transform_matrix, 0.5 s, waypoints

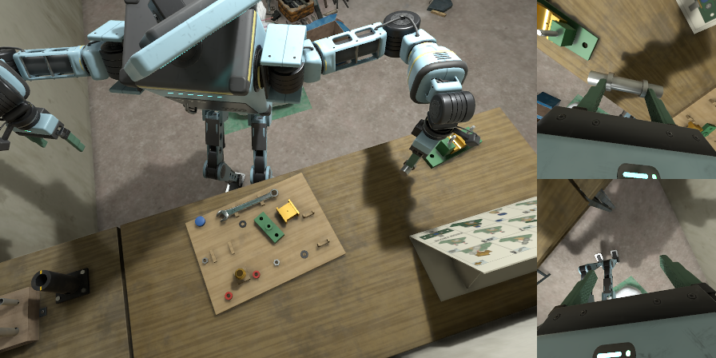R 353 -355 248, 0 0 -100, 0 -100 0, 110. L 216 646 159, 1 0 -100, 84 -55 1, 68. Base. Camera 705 358 973, -40 -14 -91, -16 98 -8
right matrix: 1.000 -0.002 0.005 0.353 -0.002 -1.000 0.001 -0.355 0.005 -0.001 -1.000 0.248; gripper: 0.110
left matrix: 0.547 0.837 0.007 0.216 0.837 -0.547 0.001 0.646 0.004 0.005 -1.000 0.159; gripper: 0.068
base: 0.000 0.000 0.000

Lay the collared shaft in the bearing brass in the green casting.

right matrix: 1.000 -0.001 0.001 0.353 -0.001 -1.000 0.000 -0.356 0.001 0.000 -1.000 0.247
left matrix: -0.290 0.957 0.008 0.122 0.957 0.290 0.001 0.761 -0.002 0.008 -1.000 0.171; gripper: 0.057
